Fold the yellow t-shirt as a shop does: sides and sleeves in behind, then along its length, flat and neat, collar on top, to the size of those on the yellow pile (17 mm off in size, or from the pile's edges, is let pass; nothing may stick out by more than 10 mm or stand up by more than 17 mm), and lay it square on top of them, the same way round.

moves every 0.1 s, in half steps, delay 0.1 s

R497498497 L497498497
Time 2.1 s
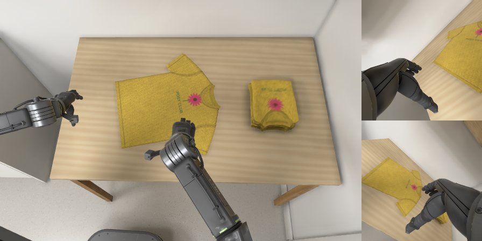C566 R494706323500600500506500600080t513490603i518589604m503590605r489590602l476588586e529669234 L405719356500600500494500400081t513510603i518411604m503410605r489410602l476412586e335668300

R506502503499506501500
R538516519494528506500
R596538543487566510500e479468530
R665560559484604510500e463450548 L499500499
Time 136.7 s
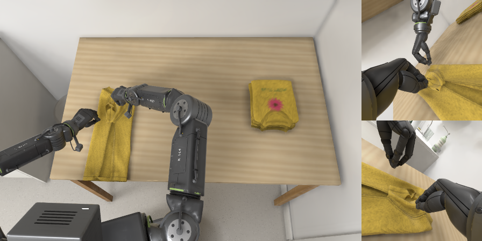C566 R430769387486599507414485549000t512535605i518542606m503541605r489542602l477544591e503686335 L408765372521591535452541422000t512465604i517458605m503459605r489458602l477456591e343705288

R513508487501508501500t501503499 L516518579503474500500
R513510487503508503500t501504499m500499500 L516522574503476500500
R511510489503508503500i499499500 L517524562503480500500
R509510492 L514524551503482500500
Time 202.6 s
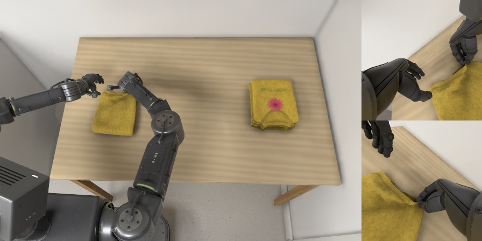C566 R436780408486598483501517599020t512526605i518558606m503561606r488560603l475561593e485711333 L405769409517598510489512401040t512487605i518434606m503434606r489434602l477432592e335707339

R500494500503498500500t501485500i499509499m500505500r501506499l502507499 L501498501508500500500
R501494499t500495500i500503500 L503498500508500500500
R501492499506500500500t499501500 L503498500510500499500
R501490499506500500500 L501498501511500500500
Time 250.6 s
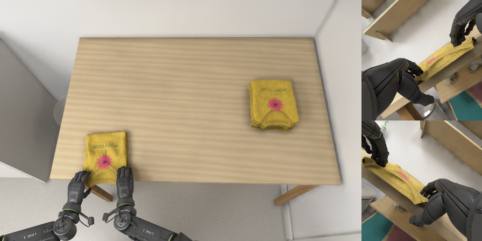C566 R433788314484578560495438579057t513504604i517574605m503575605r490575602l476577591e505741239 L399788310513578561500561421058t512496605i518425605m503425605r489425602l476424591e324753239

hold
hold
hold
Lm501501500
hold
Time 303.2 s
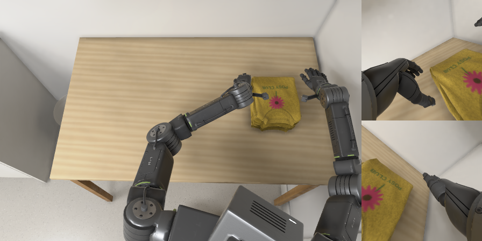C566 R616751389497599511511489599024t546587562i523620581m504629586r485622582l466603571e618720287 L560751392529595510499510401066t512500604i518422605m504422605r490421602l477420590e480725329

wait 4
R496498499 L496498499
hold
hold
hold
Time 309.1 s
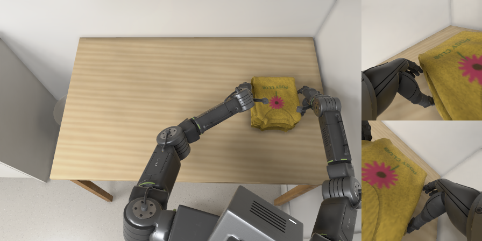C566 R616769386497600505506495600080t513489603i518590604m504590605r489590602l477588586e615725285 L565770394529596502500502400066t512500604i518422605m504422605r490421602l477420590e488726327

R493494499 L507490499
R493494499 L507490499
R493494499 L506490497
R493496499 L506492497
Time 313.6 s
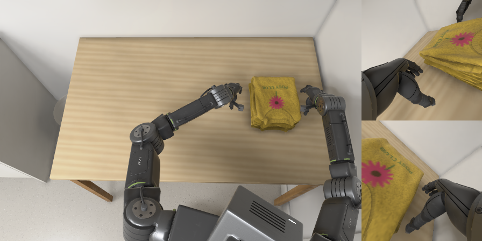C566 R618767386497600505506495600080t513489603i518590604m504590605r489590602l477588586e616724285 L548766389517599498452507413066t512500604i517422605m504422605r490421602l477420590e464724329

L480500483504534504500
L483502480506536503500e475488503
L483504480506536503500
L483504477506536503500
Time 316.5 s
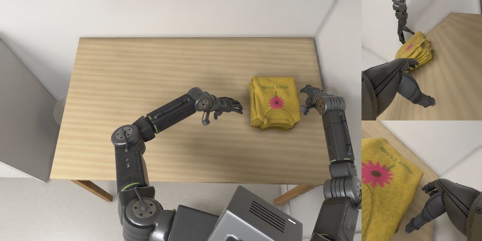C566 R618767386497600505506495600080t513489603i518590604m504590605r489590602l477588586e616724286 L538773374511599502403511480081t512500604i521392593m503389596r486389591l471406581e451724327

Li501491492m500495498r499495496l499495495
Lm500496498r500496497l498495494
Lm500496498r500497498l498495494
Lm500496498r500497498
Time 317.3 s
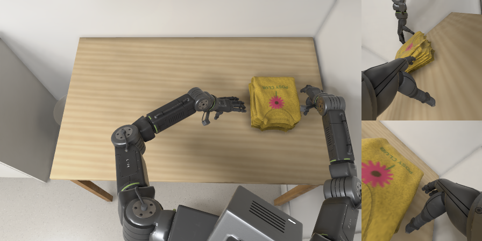C566 R618767386497600505506495600080t513489603i518590604m504590605r489590602l477588586e616724286 L538773374511599502403511480081t512501604i521384586m503377590r486383587l468397571e451724327

Lm500497498
hold
Lm500497498
Lm500497497
Lm500498498
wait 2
Li501495494r499494495
hold
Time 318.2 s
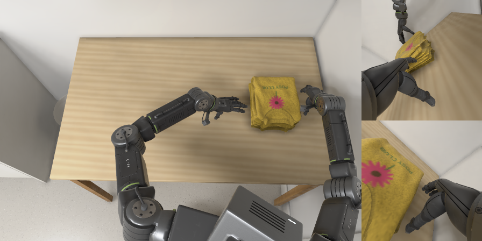C566 R618767386497600505506495600080t513489603i518590604m504590605r489590602l477588586e616724286 L538773374511599502403511480081t512500604i521386589m503371585r486385589l468397571e451724327

Li501496496
Lr500499498
Lr500498498
Lr500497497
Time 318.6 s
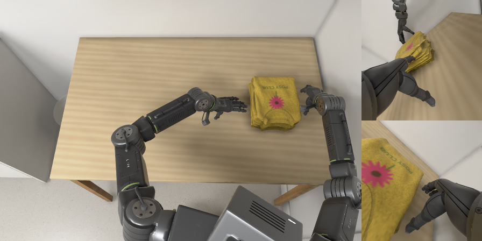C566 R618767386497600505506495600080t513489603i518590604m504590605r489590602l477588586e616724286 L538773374511599502403511480081t512500604i522381583m503371585r486380585l468397571e451724327

hold
Lr500499499
Lr500501501
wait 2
L504498507500502500500r500501501
L510498518500506500500
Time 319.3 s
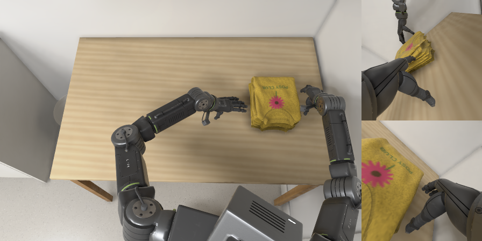C566 R618767386497600505506495600080t513489603i518590604m504590605r489590602l477588586e616724286 L538773375511599502403511480081t512500604i522381584m503371585r486379583l468397571e451724327

L514498528500508500500
L514498531500510500500
L515500530501510501500
L515498527501508501500
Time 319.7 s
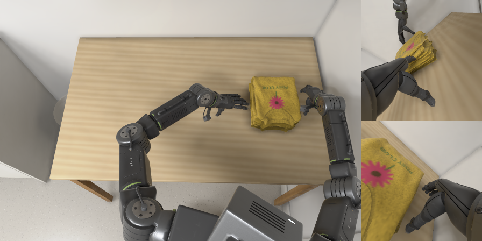C566 R618767386497600505506495600080t513489603i518590604m504590605r489590602l477588586e616724286 L541773379511599501402511484081t512500604i522381584m503371585r486380584l468397571e458723329

L514498520501506501500
L514498511
L513502504
L510504501
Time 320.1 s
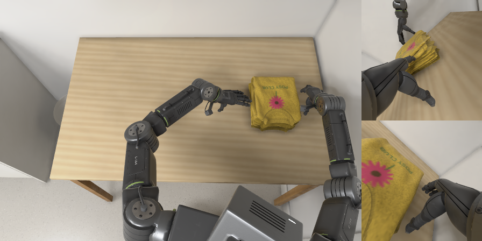C566 R618767386497600505506495600080t513489603i518590604m504590605r489590602l477588586e616724285 L543773383510600501401510488081t512500604i522381584m503371585r486380584l468397571e463723330

L508508500
L508508500
L510508499
L510504499
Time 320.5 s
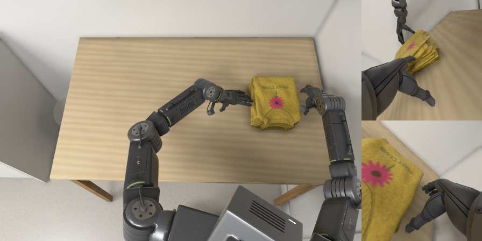C566 R618767386497600505506495600080t513489603i518590604m504590605r489590602l477588586e616724285 L545774383510600501401510488081t512500604i522381584m503371585r486380584l468397571e465723330

L510504499
L510502499
L507500499
L506500500
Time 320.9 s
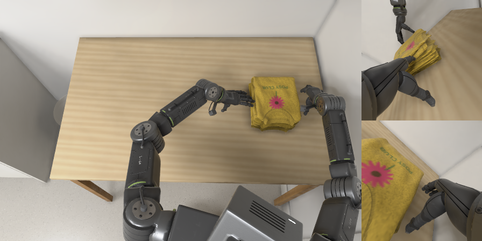C566 R618767386497600505506495600080t513489603i518590604m504590605r489590602l477588586e616724285 L547775383510599501401510488081t512500604i522381584m503371585r486380584l468397571e467723330

L506500500
L507500499
hold
hold
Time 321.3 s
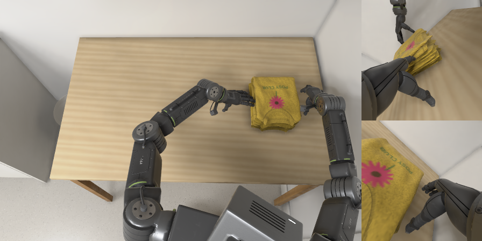C566 R618767386497600505506495600080t513489603i518590604m504590605r489590602l477588586e616724285 L548775384510599501401510488081t512500604i522381584m503371585r486380584l468397571e469723330

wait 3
L497498497
L496498499
L493498499500502500500
L492496497
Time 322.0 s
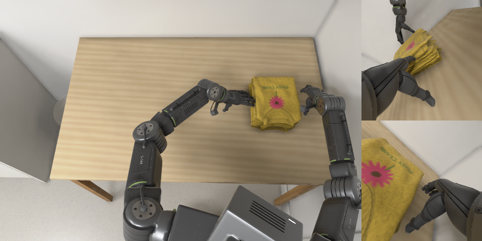C566 R619767386497600505506495600080t513489603i518590604m504590605r489590602l477588586e616724285 L548775384510599501401510488081t512500604i522381584m503371585r486380584l468397571e468723330

L489496497
L489496497
L486496497
L486494497
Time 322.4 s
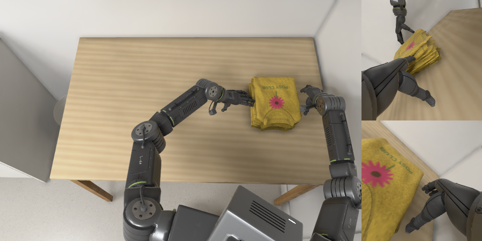C566 R618767386497600505506495600080t513489603i518590604m504590605r489590602l477588586e616724285 L546775384510599501401510489081t512500604i522381584m503371585r486380584l468397571e467723330

L483494497
L482492498500500497500e486494503
L480490497
L480488497
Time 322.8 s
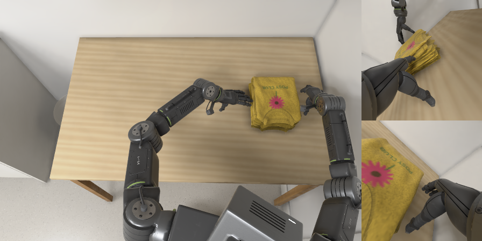C566 R618767386497600505506495600080t513489603i518590604m504590605r489590602l477588586e616724285 L543774384511599501401511489081t512500604i522381584m503371585r486380584l468397571e464723330

L480488497500500500500
L483490497
L489492497
hold
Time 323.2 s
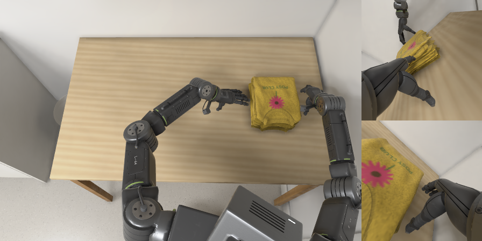C566 R618767386497600505506495600080t513489603i518590604m504590605r489590602l477588586e616724285 L541773384511599501401511489081t512500604i522381584m503371585r486380584l468397571e461722330

hold
hold
L500500511
L500500528
L501502541
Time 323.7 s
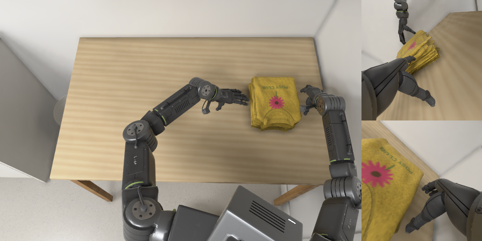C566 R618767386497600505506495600080t513489603i518590604m504590605r489590602l477588586e616724285 L541773385511599501401511489081t512500604i522381584m503371585r486380584l468397571e463722331

L501502544
L501504541
L501502535501498501500
L501502521
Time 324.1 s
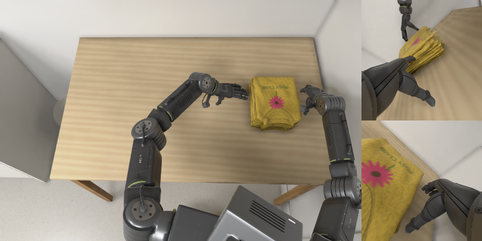C566 R618767386497600505506495600080t513489603i518590604m504590605r489590602l477588586e616724285 L541773392511599501401511489081t512500604i522381584m503371585r486380584l468397571e471720332

L501502510
L504500504
L508500500
L511500497
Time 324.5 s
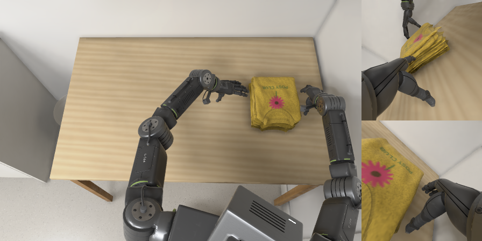C566 R618767386497600505506495600080t513489603i518590604m504590605r489590602l477588586e616725285 L542774395510599501401510488081t512500604i522381584m503371585r486380584l468397571e475719332

L513502496
L513502496
L513504496
L510504496
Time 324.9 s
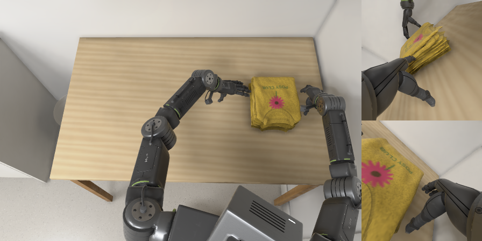C566 R619767386497600505506495600080t513489603i518590604m504590605r489590602l477588586e616724285 L544774395510599501401510488081t512500604i522381584m503371585r486380584l468397571e477719332

L510504496
L510502496
L511502494
L511500494
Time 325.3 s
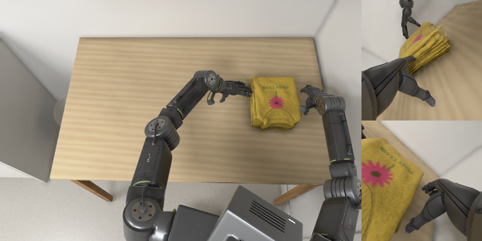C566 R618767386497600505506495600080t513489603i518590604m504590605r489590602l477588586e616724285 L546775395510599501401510488081t512500604i522381584m503371585r486380584l468397571e480719332

L510500496
L510498496
L510498496
L509498494
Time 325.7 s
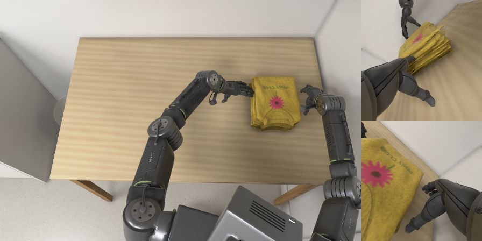C566 R619767386497600505506495600080t513489603i518590604m504590605r489590602l477588586e616725285 L548776395510599501401510488081t512500604i522381584m503371585r486380584l468397571e482719332

L507498496
hold
L501496496
hold
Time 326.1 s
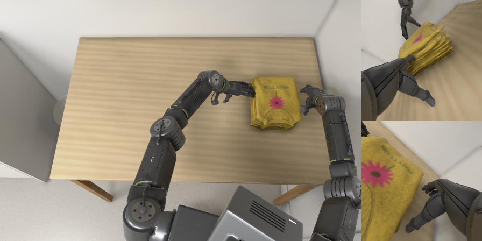C566 R619767386497600505506495600080t513489603i518590604m504590605r489590602l477588586e616725285 L549776395510599501401510488081t512500604i522382584m503371585r486380584l468397571e484718332

hold
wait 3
L497496494
hold
hold
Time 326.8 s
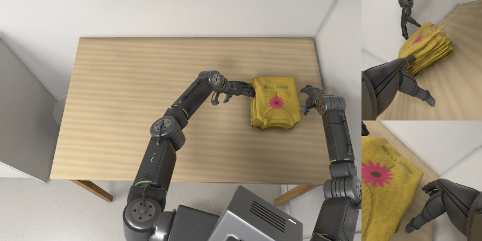C566 R619767386497600505506495600080t513489603i518590604m504590605r489590602l477588586e616725285 L549776394510599501401510488081t512500604i522382584m503371585r486380584l468397571e483719332

L499498493
hold
hold
hold
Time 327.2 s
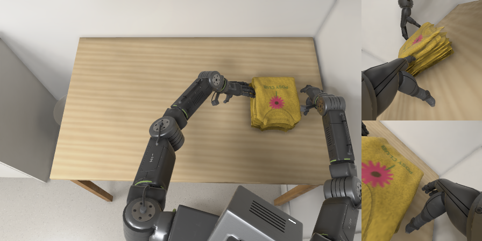C566 R619767386497600505506495600080t513489603i518590604m504590605r489590602l477588586e616725285 L550776394510599501401510488081t512500604i522382584m503371585r486380584l468397571e483719332

L494498497
L492498497
L489496497
L489496497
L486496497
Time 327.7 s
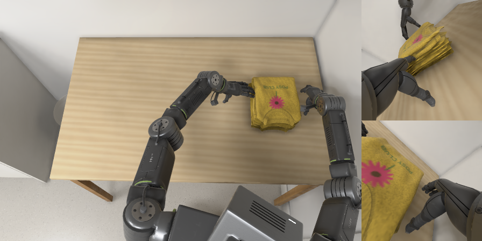C566 R619767386497600505506495600080t513489603i518590604m504590605r489590602l477588586e616725285 L548776394510599501401510488081t512500604i522382584m503371585r486380584l468397571e481719332

L486496497
L483496497
L482494496
L477492494
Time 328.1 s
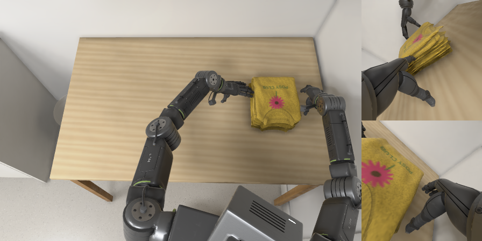C566 R619767386497600505506495600080t513489603i518590604m504590605r489590602l477588586e616725285 L546775394510599501401510488081t512500604i522382584m503371585r486380584l468397571e479719332

L475490491
L475490488
L477490486
L482492479
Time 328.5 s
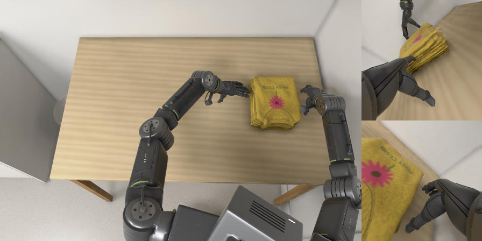C566 R618767386497600505506495600080t513489603i518590604m504590605r489590602l477588586e616725285 L542774393510599502401510488081t512500604i522382584m503371585r486380584l468397571e473720332

L485492470
L485492462e452502497
L486492455
L489494455
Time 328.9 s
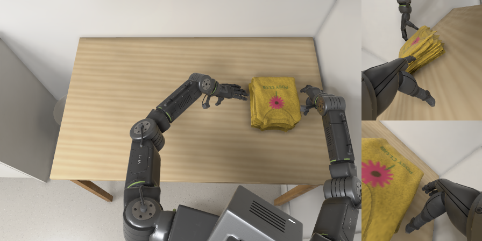C566 R618767386497600505506495600080t513489603i518590604m504590605r489590602l477588586e616724285 L540773388510599502401510488081t512500604i522382584m503371585r486380584l468397571e464721331

L493496456
L495498460
L497498463
L499500467
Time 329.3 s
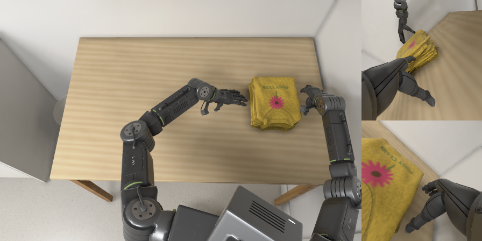C566 R618767386497600505506495600080t513489603i518590604m504590605r489590602l477588586e616724286 L539773382510599502401510488081t512500604i522382584m503371585r486380584l468397571e458722330

L502500470
L502500473
L502500476
hold
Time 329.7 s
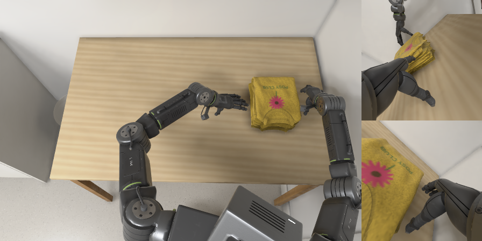C566 R618767386497600505506495600080t513489603i518590604m504590605r489590602l477588586e616724286 L539773377510599501401510488081t512500604i522382584m503371585r486380584l468397571e455723329

L501498490
hold
L500498497
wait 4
L500500500
hold
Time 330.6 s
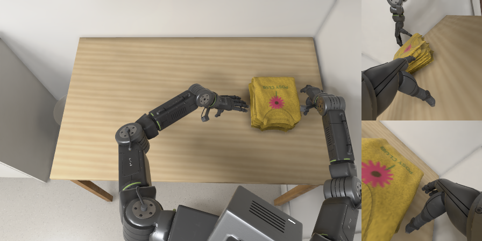C566 R618767386497600505506495600080t513489603i518590604m504590605r489590602l477588586e616724286 L539773376510599501401510488081t512500604i522382584m503371585r486380584l468397571e454723328

hold
hold
L503498500
L507498499
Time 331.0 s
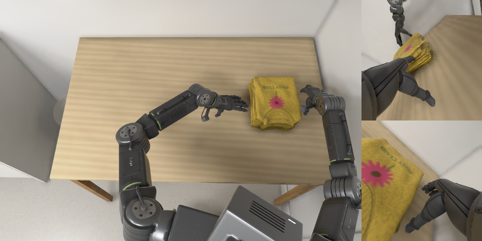C566 R618767386497600505506495600080t513489603i518590604m504590605r489590602l477588586e616724286 L539773377510599501401510488081t512500604i522382584m503371585r486380584l468397571e455723329

L510500499
L513500499500502500500
L513502499
L516502499
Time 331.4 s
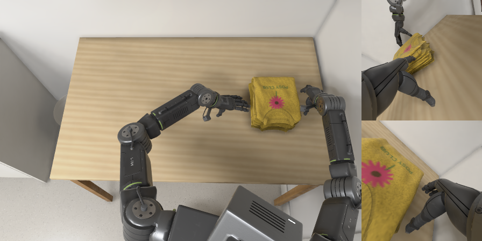C566 R618767386497600505506495600080t513489603i518590604m504590605r489590602l477588586e616724286 L542773377510599501401510489081t512500604i522382584m503371585r486380584l468397571e457723329

L514504497
L514504497
L516504496
L516504496
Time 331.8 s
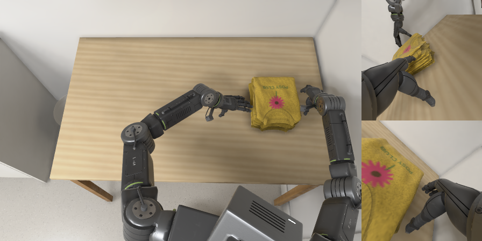C566 R618767386497600505506495600080t513489603i518590604m504590605r489590602l477588586e616724286 L544774377510599501401510489081t512500604i522382584m503371585r486380584l468397571e459724329

L514504497
L514502497
L517500497
L516498496
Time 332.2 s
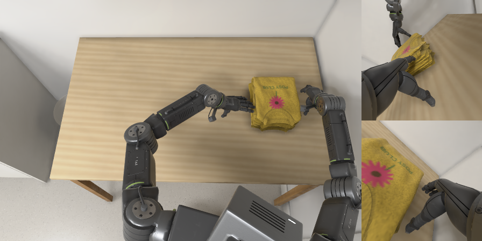C566 R618767386497600505506495600080t513489603i518590604m504590605r489590602l477588586e616724285 L547775377510599501401510489081t512500604i522382584m503371585r486380584l468397571e462724329

L514498497
L511498497
hold
hold
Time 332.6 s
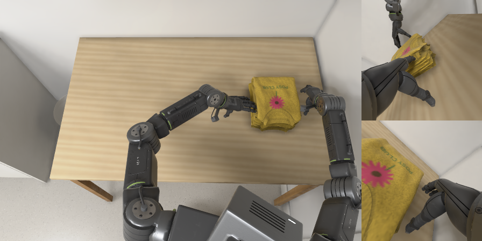C566 R618767386497600505506495600080t513489603i518590604m504590605r489590602l477588586e616724285 L549775377510599501401510489081t512500604i522382584m503371585r486380584l468397571e464724330

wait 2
L497500497
L494500497
L490498499500498500500
L487498498
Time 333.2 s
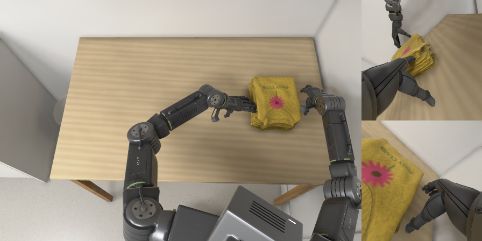C566 R619767386497600505506495600080t513489603i518590604m504590605r489590602l477588586e616724285 L549775377510599501401510489081t512500604i522382584m503371585r486380584l468397571e463724330

L484498498
L482498498
L479494498
L476492498
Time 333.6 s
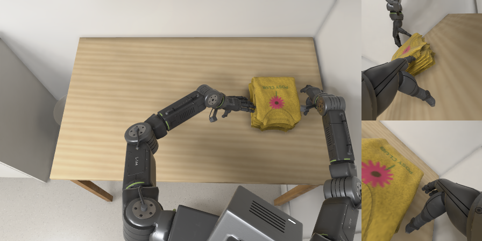C566 R619767386497600505506495600080t513489603i518590604m504590605r489590602l477588586e616724285 L546775377510599501401510488081t512500604i522382584m503371585r486380584l468397571e461724329

L475490500
L473488498
L475486500
L476486498
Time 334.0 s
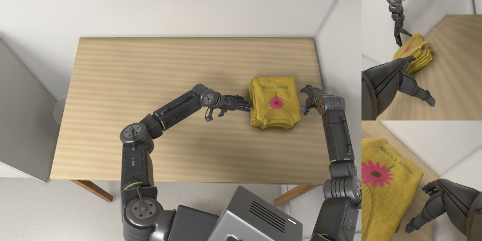C566 R618767386497600505506495600080t513489603i518590604m504590605r489590602l477588586e616724285 L542773377510599501401510488081t512500604i522382584m503371585r486380584l468397571e457724329

hold
L492494497
hold
hold
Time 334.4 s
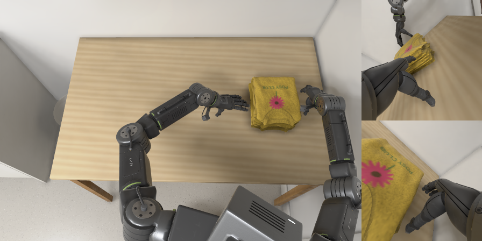C566 R618767386497600505506495600080t513489603i518590604m504590605r489590602l477588586e616724286 L540772377510599501401510488081t512500604i522382584m503371585r486380584l468397571e455723329

hold
L501492501500494500500t501492501i497533520m500547522r503546519l507523518
L504486504497486500500t501497501i496544522m500550521r504542519l509527520
L508482506497480500500t502503500i496532515m500538510r503524509l507518513
L508478506496476499500t498512499i498506504m500507500r501500500l503500501
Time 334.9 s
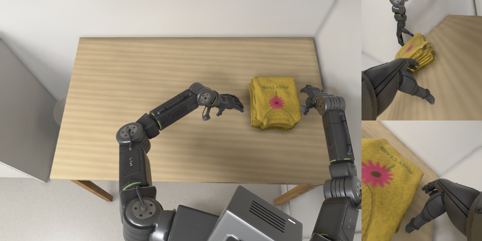C566 R618767386497600505506495600080t513489603i518590604m504590605r489590602l477588586e616724286 L540771378510599501402510484069t513496605i519416604m503415606r489418602l475418589e455722329

L510476507496474499500t498513498i499494500m500492499r500494500l501493496e501484507
L510476507496472499500t500510498i500494499m500492500r500495500
L511476509494472497500t501505499i500497499r500496500
L513474507494470497500
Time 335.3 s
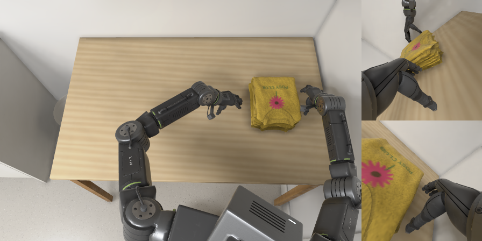C566 R618767386497600505506495600080t513489603i518590604m504590605r489590602l477588586e616724286 L542768379511599500406510469081t513509604i517415606m503411605r489411602l477415587e455720330

L513474510494468497500
L513472510494468497500
L514472511494468497500
L515472510496466496500
